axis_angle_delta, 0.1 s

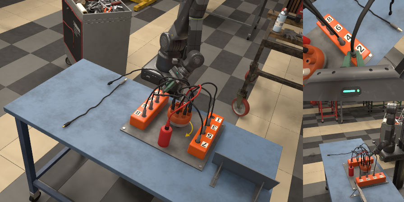R 349 119 115, 48 -41 -78, -65 -76 -1, 15. Base. Camera 1569 529 1028, -73 -29 -62, -46 88 14

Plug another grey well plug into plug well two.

position: 0.0 0.0 -0.4; rotation: -0.42 -0.32 0.85 0.1; gripper: 0.0
base: 0.0 0.0 0.0
